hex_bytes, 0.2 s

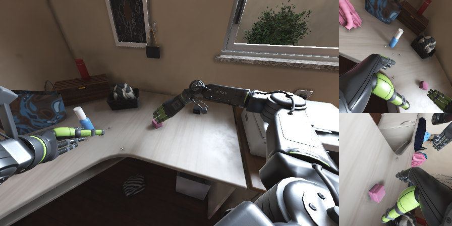R -21 415 509, -45 74 51, -67 10 -74, 96, tips 15 -12 123, 21 106 124, 4 106 125, -13 107 122, -28 104 102. L -249 280 262, 52 51 68, 85 -36 -38, 96, tips 15 12 123, 21 -106 124, 4 -106 125, -13 -107 122, -28 -104 102. Head -28 38. Camera 528, 0 62 79, 100 0 0

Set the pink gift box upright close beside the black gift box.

7BB8888E0828904910000800800800800800800800800800800800800800800800800800800800800800000800800800800800800800800800800800800800800800800800
